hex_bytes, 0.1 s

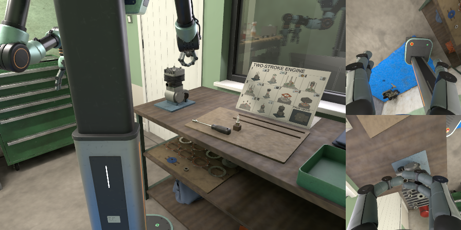R 84 278 1363, 0 100 0, -91 0 -42, 0, tips 0 -9 129, 12 6 131, -12 7 131. L -483 301 1070, 0 100 0, 100 0 -2, 126, tips 0 75 145, 12 -74 147, -12 -74 147. Base. Camera 540, -1 40 92, 100 2 0

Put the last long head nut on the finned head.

71E8AE7F57F68065EDFFF800800800800800800800800800800800800800800800000800800800800800800800800800800800800
